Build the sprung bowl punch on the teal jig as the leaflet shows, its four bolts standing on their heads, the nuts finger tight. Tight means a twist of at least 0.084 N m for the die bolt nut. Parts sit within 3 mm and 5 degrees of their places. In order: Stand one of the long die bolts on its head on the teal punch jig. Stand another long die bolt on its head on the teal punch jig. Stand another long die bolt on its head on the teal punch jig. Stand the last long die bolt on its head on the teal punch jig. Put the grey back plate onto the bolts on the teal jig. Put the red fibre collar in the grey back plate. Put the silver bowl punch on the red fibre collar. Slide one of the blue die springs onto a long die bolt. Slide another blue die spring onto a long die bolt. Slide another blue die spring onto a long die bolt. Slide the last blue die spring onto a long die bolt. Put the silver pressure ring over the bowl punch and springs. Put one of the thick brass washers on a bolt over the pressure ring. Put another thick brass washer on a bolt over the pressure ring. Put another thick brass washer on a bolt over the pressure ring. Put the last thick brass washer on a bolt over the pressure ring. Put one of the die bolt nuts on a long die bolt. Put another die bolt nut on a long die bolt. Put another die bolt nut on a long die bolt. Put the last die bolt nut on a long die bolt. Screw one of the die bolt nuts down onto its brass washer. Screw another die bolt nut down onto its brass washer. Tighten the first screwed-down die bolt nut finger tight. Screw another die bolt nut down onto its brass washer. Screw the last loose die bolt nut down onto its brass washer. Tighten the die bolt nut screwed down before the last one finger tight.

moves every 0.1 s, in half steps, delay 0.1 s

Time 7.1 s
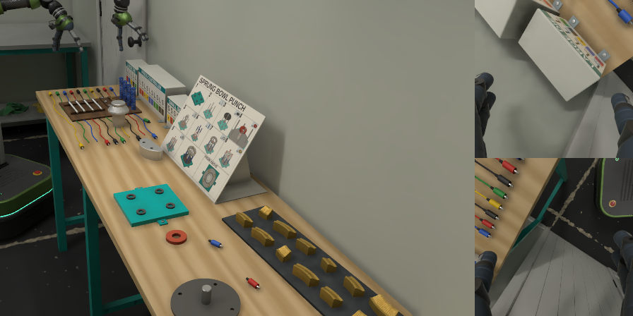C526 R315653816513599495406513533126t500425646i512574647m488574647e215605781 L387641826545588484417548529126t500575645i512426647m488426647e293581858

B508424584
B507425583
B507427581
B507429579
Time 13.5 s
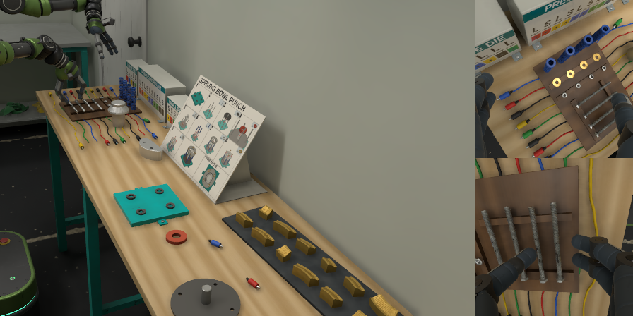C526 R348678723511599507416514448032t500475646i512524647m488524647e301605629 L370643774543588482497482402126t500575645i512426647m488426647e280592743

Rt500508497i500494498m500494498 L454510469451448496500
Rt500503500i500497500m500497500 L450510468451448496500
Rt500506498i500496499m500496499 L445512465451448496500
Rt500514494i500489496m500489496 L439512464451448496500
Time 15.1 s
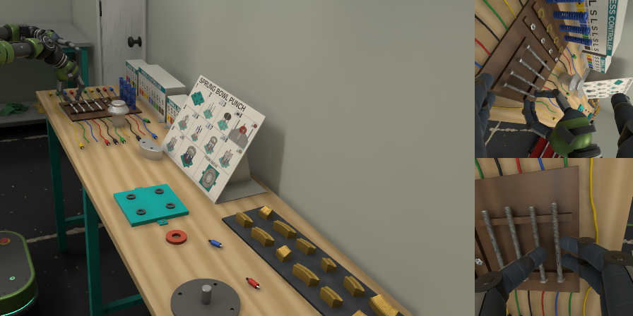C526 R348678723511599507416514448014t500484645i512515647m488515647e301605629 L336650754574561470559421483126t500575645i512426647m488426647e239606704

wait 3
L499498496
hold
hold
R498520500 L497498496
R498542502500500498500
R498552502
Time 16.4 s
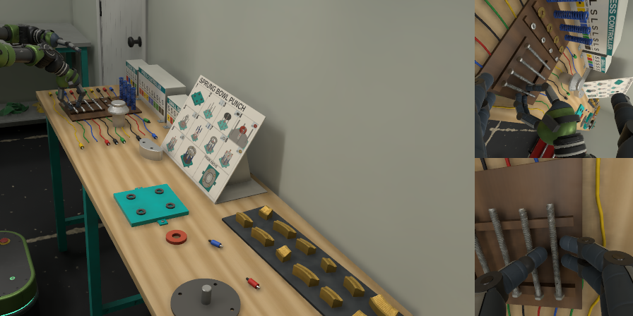C526 R348686724512599507416514448014t500484645i512515647m488515647e302604632 L336650754573561470559421483126t500575645i512426647m488426647e239606704

hold
Rt500504500i500496500m500496500
R500500498i500495500m500495500
Rt500504500i500495500m500495500
Rt500504500i500495500m500495500
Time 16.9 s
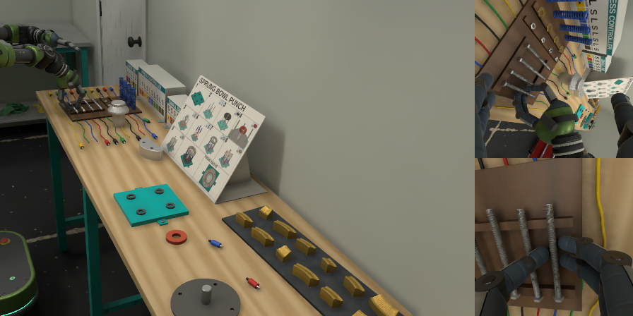C526 R347687723512599507416514448008t500487645i512512647m488512647e302604633 L336650754573561470559421483126t500575645i512426647m488426647e239606704

Rt500504500i500495500m500495500
Rt500501500i500499500m500499500
Rt500506497i500495497m500495497
Rt500512494i500491495m500491495
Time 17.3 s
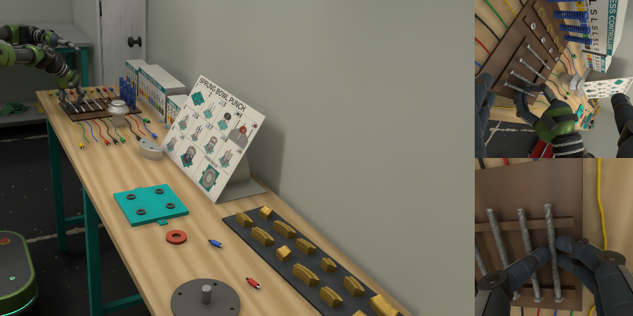C526 R347687724512599507416514448005t500488646i512510647m488510647e302604633 L336650754573561470559421483126t500575645i512426647m488426647e239606704

Rt500516492i500488494m500488494
Rt500514493
Rt500514493m500488495
hold
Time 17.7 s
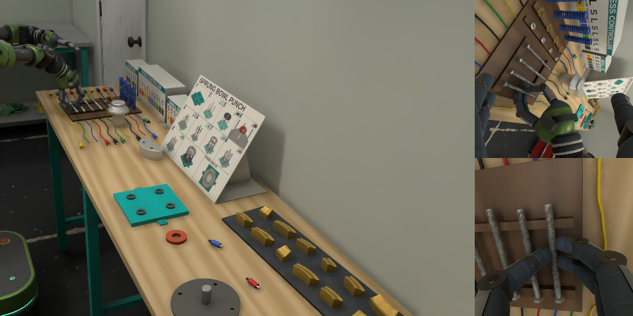C526 R348687724512599507416514448002t500490644i512509646m488509646e302604633 L336650754573561470559421483126t500575645i512426647m488426647e239606704

hold
R498478498
R500456498
R508428497
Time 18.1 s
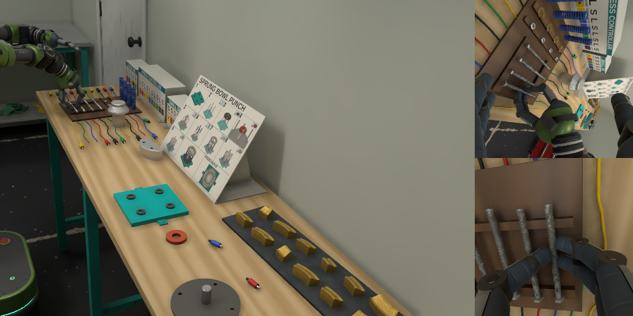C526 R347685724512599507416514448002t500490644i512509646m488509646e302605632 L336650754573561470559421483126t500575645i512426647m488426647e239606704

R515410495
R527404493
R535408494
R537430494
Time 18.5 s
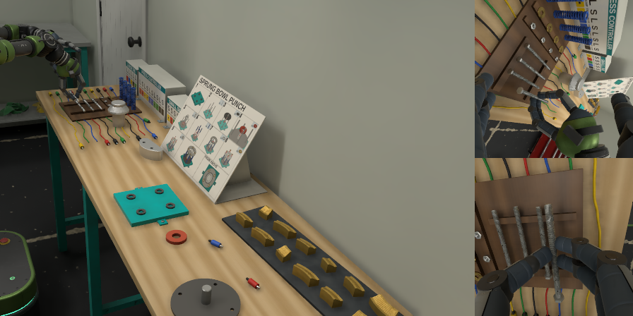C526 R351671723512599507416514448002t500490644i512509646m488509646e302605629 L336650754573561470559421483126t500575645i512426647m488426647e239606704

R535454494
R524476496
hold
hold
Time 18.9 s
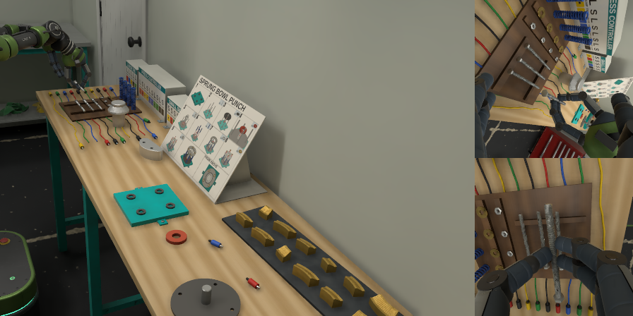C526 R356663722512599507416514448002t500490644i512509646m488509646e303605629 L336650754573561470559421483126t500575645i512426647m488426647e239606704

hold
hold
B500497500
B500491500
B501483500
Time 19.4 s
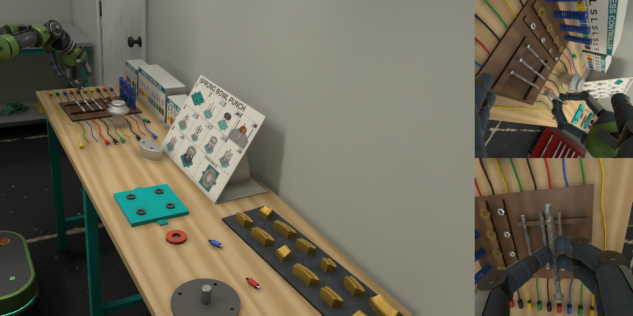C526 R356663722512599507416514448002t500490644i512509646m488509646e303605628 L336650754573561470559421483126t500575645i512426647m488426647e240606703

B501477500
B501470500
B501464500
B502458500
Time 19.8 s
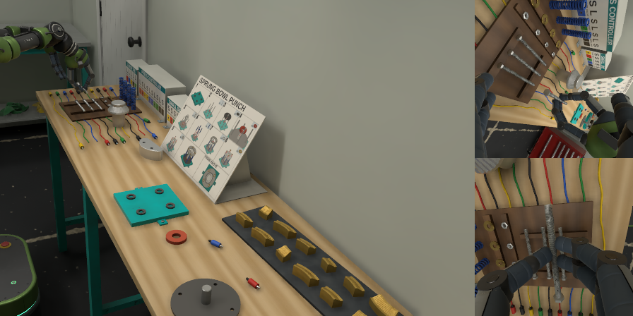C526 R362663713512599507416514448002t500490644i512509646m488509646e309605617 L342650745573561470559421483126t500575645i512426647m488426647e246606693

B502453500
B502448499
B502443499
B502438500
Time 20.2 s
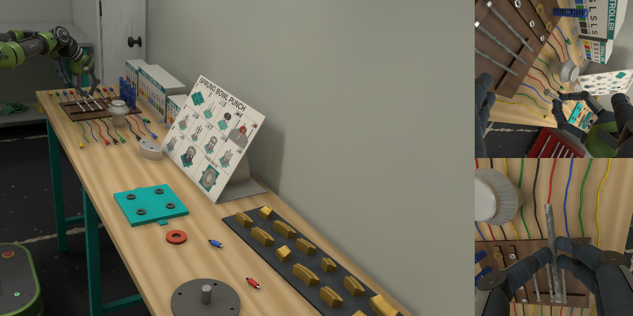C526 R373663696512599507416514448002t500490644i512509646m488509646e321605599 L352650727573561470559421483126t500575645i512426647m488426647e257606675

B502434500
B502431500
B502429500
B503427500
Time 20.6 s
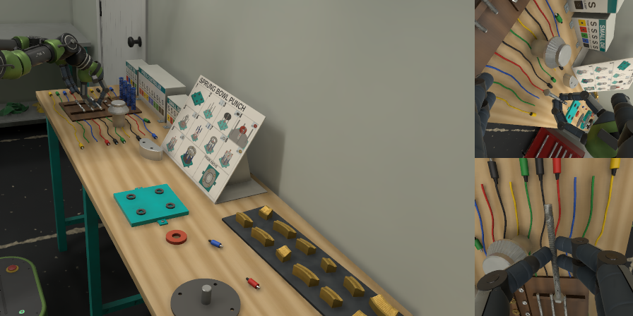C526 R387663672512599507416514448002t500490644i512509646m488509646e335605575 L367650703573561470559421483126t500575645i512426647m488426647e271606650

B503426500
B503425500
B502424500
B503425499
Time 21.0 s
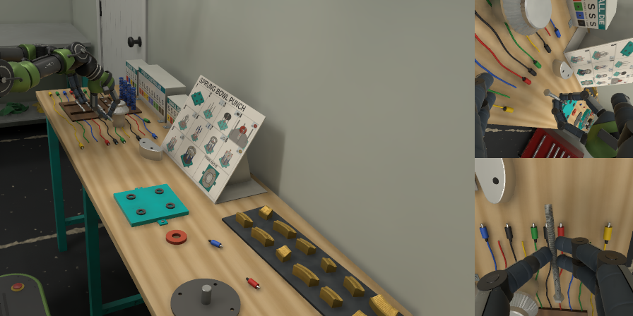C526 R403663645512599507416514448002t500490644i512509646m488509646e351605548 L383650677573561470559421483126t500575645i512426647m488426647e288606623

B503426499
B503428500
B502430500
B502433500
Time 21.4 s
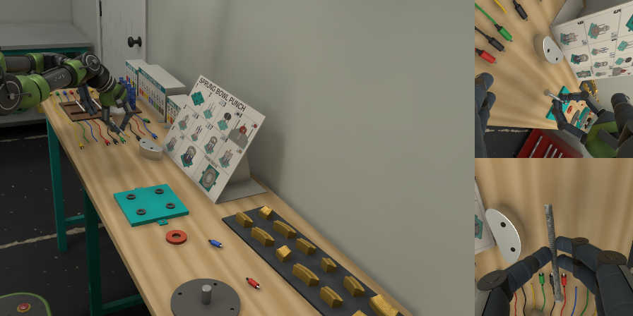C526 R419663618512599507416514448002t500490644i512509646m488509646e367605522 L399650650573561470559421483126t500575645i512426647m488426647e304606597

B502436500
B502440500
B502445500
B502450499
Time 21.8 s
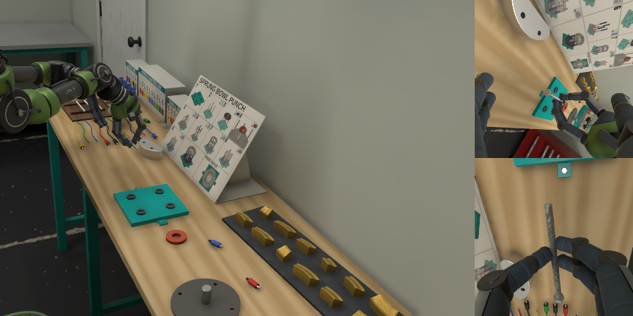C526 R433663595512599507416514448002t500490644i512509646m488509646e380605500 L413650627573561470559421483126t500575645i512426647m488426647e317606575

B502455500
B501460500
B501467500
B501473500
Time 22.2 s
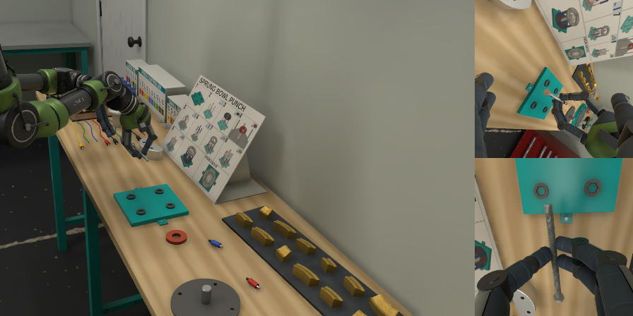C526 R442663580512599507416514448002t500490644i512509646m488509646e389605485 L422650611573561470559421483126t500575645i512426647m488426647e325606561

B501480500
B500487500
B500494500
hold
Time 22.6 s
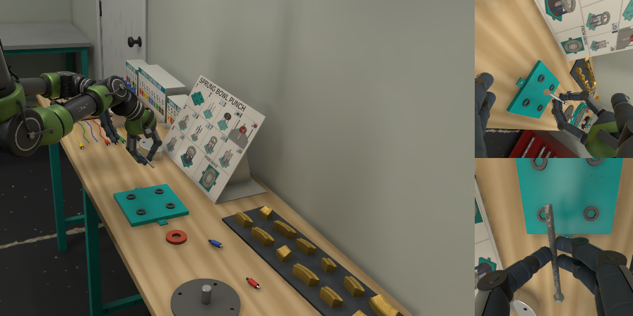C526 R446663573512599507416514448002t500490644i512509646m488509646e392605480 L426650604573561470559421483126t500575645i512426647m488426647e329606555

hold
Rt500513494m500487494
hold
hold
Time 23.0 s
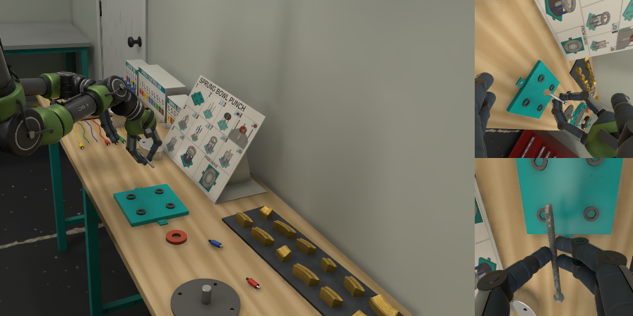C526 R446663574512599507416514448002t500490644i512509646m488509646e392605480 L426650605573561470559421483126t500575645i512426647m488426647e329606556

R501498496503504508500
R501498496507506515500
R504498497511512527500
R508498497514518536500
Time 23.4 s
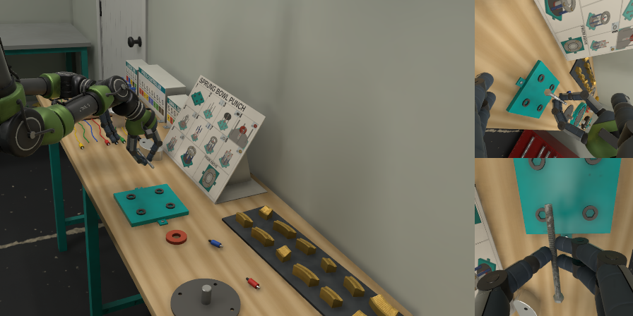C526 R446663573507599509414511450002t500490644i512509646m488509646e393605480 L426650605573561470559421483126t500575645i512426647m488426647e329606555

R510498496518524548500
R509498494520528555500
R509498494520532559500
R509498494520534559500
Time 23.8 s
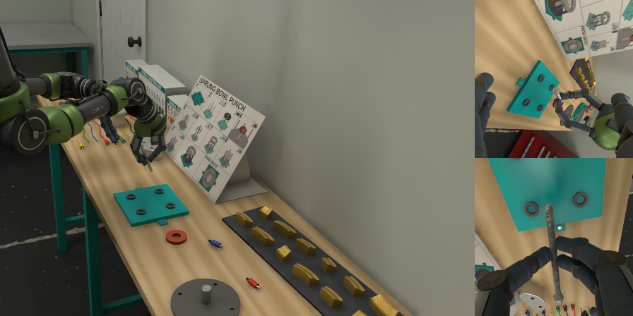C526 R447663573482596520408490463002t500490644i512509646m488509646e397604482 L426650605573561470559421483126t500575645i512426647m488426647e329606555

R509500492518536560500
R509500492518538560500
R509500494516538560500
R509500494514540560500
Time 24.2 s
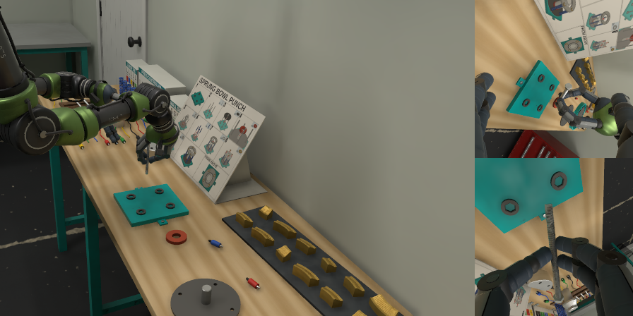C526 R448663573456582537410461480002t500490644i512509646m488509646e402603483 L426650605573561470559421483126t500575645i512426647m488426647e329606555

R507502493514540560500
R507500495512540559500
R505502493512540559500
R505500495510540559500
